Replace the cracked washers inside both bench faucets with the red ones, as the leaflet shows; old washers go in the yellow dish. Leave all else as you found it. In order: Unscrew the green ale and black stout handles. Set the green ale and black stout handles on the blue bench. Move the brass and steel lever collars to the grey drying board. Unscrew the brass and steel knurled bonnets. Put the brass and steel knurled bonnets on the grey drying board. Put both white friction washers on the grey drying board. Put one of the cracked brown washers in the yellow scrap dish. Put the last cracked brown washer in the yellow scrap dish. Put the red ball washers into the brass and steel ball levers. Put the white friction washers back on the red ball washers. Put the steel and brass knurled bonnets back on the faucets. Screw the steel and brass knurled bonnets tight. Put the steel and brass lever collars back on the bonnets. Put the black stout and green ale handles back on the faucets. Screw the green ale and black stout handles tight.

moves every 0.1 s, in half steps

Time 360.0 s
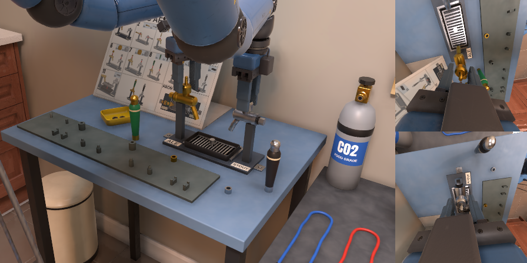C527 R531593458500600500460500408037e504532383 L495593481500600500424500435037e437531425

R500498500500382500500 L500500500500382500500
R500500500500382500500 L500500500500384500500
R500500498500384500500 L500498500500384500500
R500500498500384500500 L500498498500384500500
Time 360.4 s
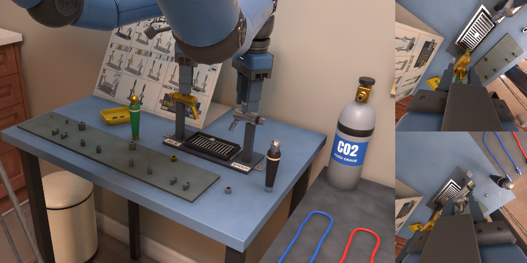C527 R531593458500600500546500411037e504532383 L495593481500600500502500400037e437531425

R500498500500384500500 L500498498500384500500
R500498500500384500500 L500500500500384500500
R498498500500384500500 L500500500500382500500
R498500500500382500500 L500500500500382500500
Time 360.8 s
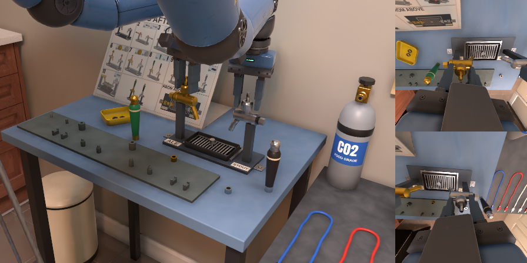C527 R531593458500600500598500480037e504532383 L495593481500600500580500440037e438531425

R500500500500384500500 L500500500500384500500
R500500500500384500500 L500498500500384500500
R500498500500382500500 L498498498500384500500
R500498498500384500500 L498500498500384500500
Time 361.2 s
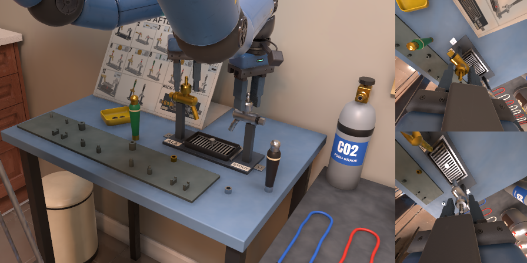C527 R531593459499600500577500564037e504531383 L495593481500600500597500524037e438531425

R500500498500384500500 L500500500500384500500
R500500500500384500500 L500498500500384500500
R500498500500384500500 L500498500502384500500
R498500500500384500500 L500500500502382500500
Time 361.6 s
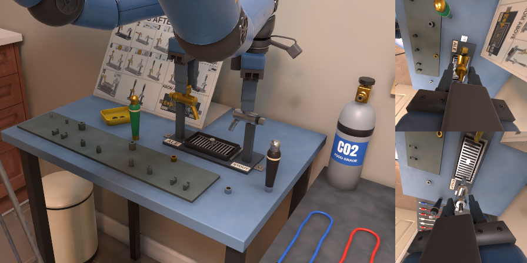C527 R531593459500600500498500600037e504531384 L495593481500600500543500590037e438531425

R498500498502384500500 L500500498500384500500
R500500498502384500500 L500500498500384500500
R500500498500392500464 L500500500500392500464
R500498500500432500500 L500498500500434500500
